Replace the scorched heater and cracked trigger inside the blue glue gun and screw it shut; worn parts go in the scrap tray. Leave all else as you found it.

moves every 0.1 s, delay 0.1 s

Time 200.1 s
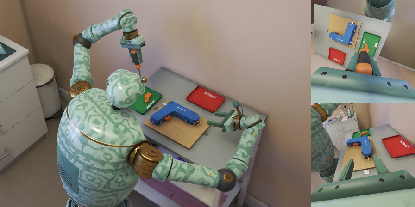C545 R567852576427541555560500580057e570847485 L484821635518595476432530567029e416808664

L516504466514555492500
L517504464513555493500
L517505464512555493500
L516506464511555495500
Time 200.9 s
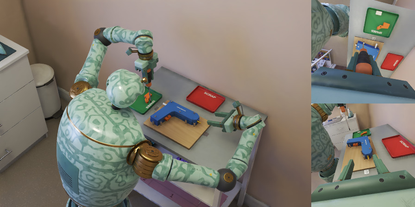C545 R567853576427541555560500580057e570847485 L497826606507599491576501565029e445796656

L511506475507557499500
L509505480506557500500
L506505484504557500500
L504505490503556501500
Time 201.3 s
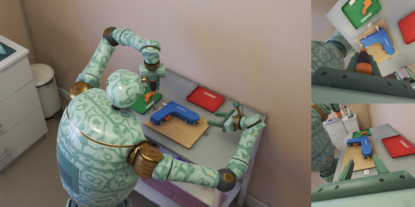C545 R567852576427541555560500580057e570847485 L502829596502600497599498488029e454791650

L503503495503553501500
L501501498502534501500
L499500499501513500500
hold
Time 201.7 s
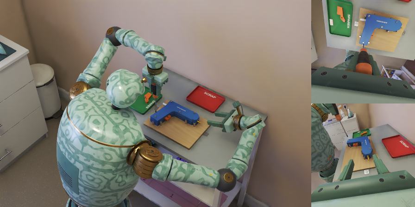C545 R567852576427540555560500580057e570847485 L503830594500600500574500433029e456789648

hold
L500507498500477500500
L500514496500457500500
L500516497500466500500
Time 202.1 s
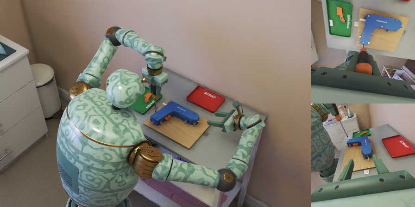C545 R567852576427541555560500580057e570847485 L503833593500600500587500450029e457791648

L500513499500483500500
L500507499500474500500
L501503500500458500500
L501503500500466500500
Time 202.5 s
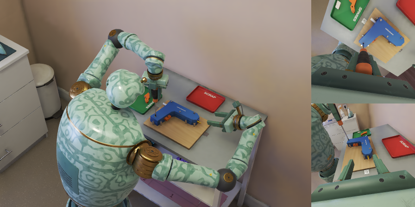C545 R567852576427541555560500580057e570847485 L503836593500600500600500490029e459794649

L500503501500482500500
hold
hold
hold
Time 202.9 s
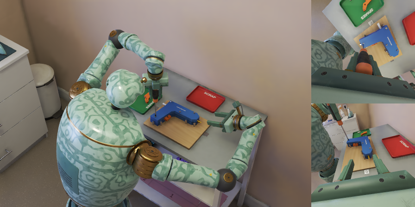C545 R567852576427541555560500580057e570847485 L503836593500600500600500510029e459794649

L500503500500473500500
L501503501500453500500
L501503501500461500500
hold
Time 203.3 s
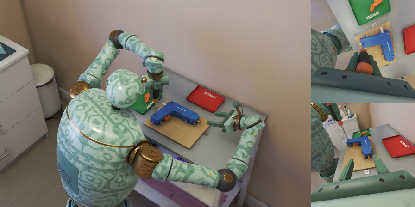C545 R567852576427541555560500580057e570847485 L504836593500600500590500544031e459795649

L500503501500492500500
hold
hold
hold
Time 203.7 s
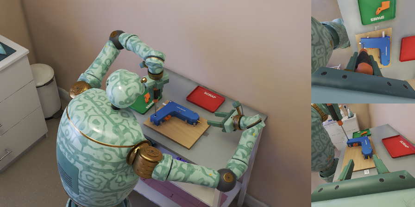C545 R567852576427541555560500580057e570847485 L504836593500600500587500550032e459795649

hold
hold
L499503500500517500500
L498503500500539500500e500499499
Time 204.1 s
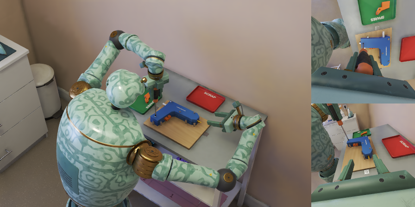C545 R567852576427541555560500580057e570847485 L504836593500600500588500548031e459795649

L498503500500552500500
L498503500500551500500
L499503500500534500500
L499503500
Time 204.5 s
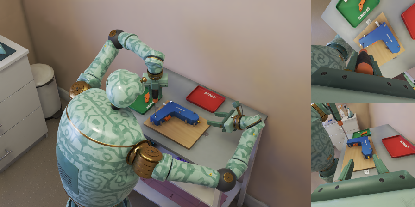C545 R567852576427541555560500580057e570846485 L503836593501600500599499483031e458794649

hold
L499503500500501500500
L500503500500497501500
L501503500500477501500
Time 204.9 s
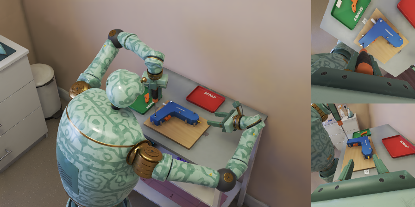C545 R567852576427541555560500580057e570846485 L503836593501600500598499479031e458794649

L501503500500458500500
L500503500500467500500
L500503500500486500500
hold
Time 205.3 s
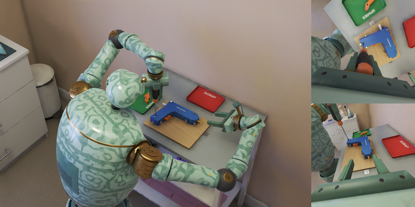C545 R567852576427541555560500580057e570846485 L503836593500600500598500520031e459795649

hold
L500503501500477500500
L501503501500456500500e505509502
L501503501500465500500
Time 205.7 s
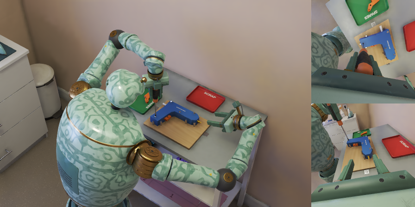C545 R567852576427541555560500580057e570847485 L503836593501600500591500542031e460796649

L500503500500486500500
hold
hold
L500503501500476501500
